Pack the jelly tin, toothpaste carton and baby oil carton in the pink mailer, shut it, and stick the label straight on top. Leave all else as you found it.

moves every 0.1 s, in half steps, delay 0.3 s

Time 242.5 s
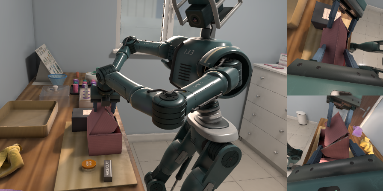C519 R462602500506530405415452480080e484542607 L463597482486583554597501523058e520559396

hold
hold
hold
R500500500500498500519
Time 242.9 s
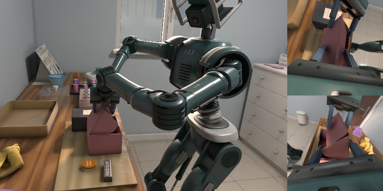C519 R462602500506530405415452480080e484542607 L463598482485583554597503523058e520560396

hold
hold
hold
hold
R500500500
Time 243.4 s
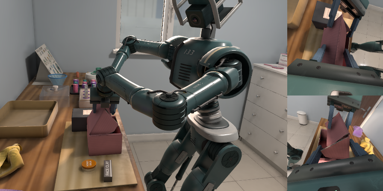C519 R463602500506530405415452479090e484541607 L463598482485583554597503523058e520560396

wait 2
R499498507 L500502500499498504500
R497494521 L503506503498498509500
R497488540500502500460 L508512507496498517500
R496484557498502496460 L513520509492496528497
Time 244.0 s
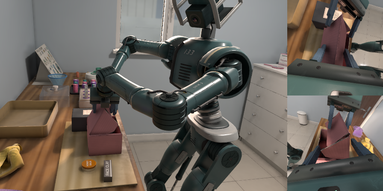C519 R463602500506530405415452479099e484542607 L463598482485583554597503523058e520560396

R497488561496506489460 L518526510491496535509
R501498551493510481460 L519528509493498536500
R504508541491512474460 L516528509491500535500
R505512534488514468460 L515530507493502533500
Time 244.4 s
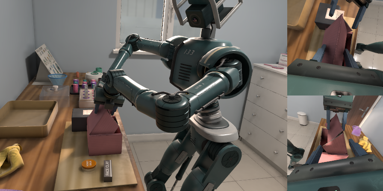C519 R462599509506529404414453481081e488539612 L464601482470582549595520525057e522560394

R505514531488516465465 L513526506495502524500e515520497
R505516531488516465500 L510518506499502507500
R504516532489516467500 L509510505503500487500
R504516532488518465500e527524521 L509506505506500471500
